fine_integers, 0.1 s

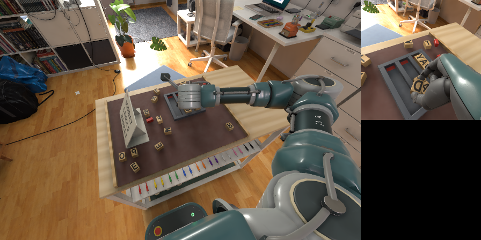R 535 -195 73, 33 25 -91, 59 -81 0, 14, tips 15 26 124, 15 66 125, 6 45 62, -10 42 56, -22 42 51. Base. Camera 121 -31 550, 55 -21 -81, -36 -93 0
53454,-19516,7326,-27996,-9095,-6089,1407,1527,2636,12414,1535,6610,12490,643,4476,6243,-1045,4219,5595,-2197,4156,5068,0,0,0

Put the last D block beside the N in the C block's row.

56013,-20969,6844,-30008,-3699,-6434,0,1628,3958,12099,1744,5352,12160,645,4478,6235,-1066,4240,5570,-2157,4155,5062,-17,8,1
